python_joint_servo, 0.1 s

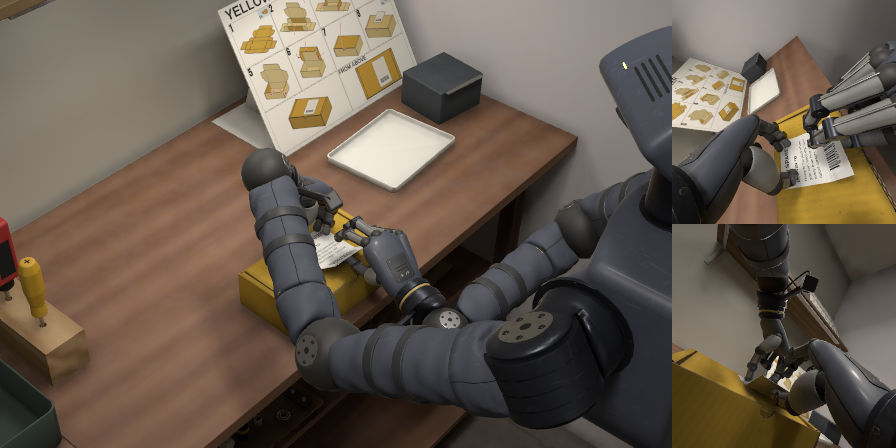R joints 40 14 -87 98 -61 -98 91, 540 -19 101, 88 -22 -42, 41 -10 91, 26, tips 15 27 125, 24 68 126, 6 68 126, -10 40 66, -21 39 60. L joints 57 5 -40 62 63 -80 -44, 617 -24 82, 0 -2 -100, -19 98 -2, 34, tips 15 -22 124, 24 -71 125, 6 -72 125, -10 -40 66, -22 -39 60. Torso joints 666. Base. Camera -268 970 1227, 49 -58 -64, -76 -65 1
right.servo_j([0.695, 0.246, -1.519, 1.717, -1.069, -1.718, 1.586])
right.gripper.move(0.026)
right.move_thumb(0.015, 0.027, 0.125)
right.move_index(0.024, 0.068, 0.126)
right.move_middle(0.006, 0.068, 0.126)
right.move_ring(-0.010, 0.040, 0.066)
right.move_little(-0.021, 0.039, 0.060)
left.servo_j([0.994, 0.084, -0.692, 1.087, 1.106, -1.392, -0.773])
left.gripper.move(0.034)
left.move_thumb(0.015, -0.022, 0.124)
left.move_index(0.024, -0.071, 0.125)
left.move_middle(0.006, -0.072, 0.125)
left.move_ring(-0.010, -0.040, 0.066)
left.move_little(-0.022, -0.039, 0.060)
torso.move(0.666)
base.move(0.000, 0.000, 0.000)

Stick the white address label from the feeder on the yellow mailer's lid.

right.servo_j([0.660, 0.253, -1.510, 1.759, -1.106, -1.728, 1.553])
right.gripper.move(0.027)
right.move_thumb(0.013, 0.027, 0.124)
left.servo_j([0.983, 0.085, -0.690, 1.077, 1.109, -1.380, -0.790])
left.gripper.move(0.035)
left.move_thumb(0.014, -0.021, 0.125)
left.move_index(0.024, -0.072, 0.125)
left.move_little(-0.021, -0.039, 0.060)
